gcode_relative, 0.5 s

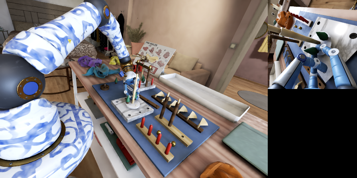R 486 103 68, -11 -80 -60, -2 60 -80, 25, tips 0 29 102, 18 9 149, -7 11 145. Base. Camera 129 -324 408, 54 70 -47, 82 -55 14

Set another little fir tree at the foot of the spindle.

G91 G1 X1.9 Y-1.4 Z-8.5 A0.0 B0.0 C0.0 S8.0
M100 (middle) 0.5 0.9 -0.1
